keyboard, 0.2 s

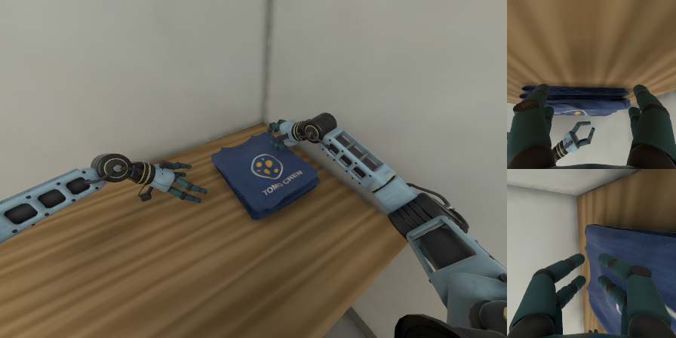R 81 404 576, -46 59 67, 33 81 -48, 18, tips 18 -17 131, 19 17 131, -19 17 131, -19 -17 131. L -202 455 386, 59 70 39, -56 1 83, 112, tips 19 66 131, 19 -66 131, -19 -66 131, -19 66 131. Base. Camera 526, 0 71 70, 100 0 0

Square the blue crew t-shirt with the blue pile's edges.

R> a14 f1 s6 x1
